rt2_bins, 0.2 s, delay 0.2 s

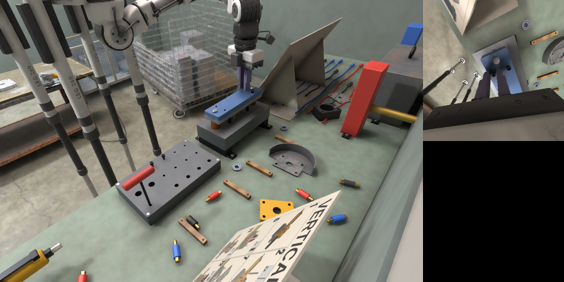R 694 82 997, 1 0 -100, 91 -42 1, 15. Base. Camera 966 -596 1343, -41 67 -62, 87 48 -5

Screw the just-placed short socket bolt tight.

0 128 128 128 128 128 128 254 128 128 128
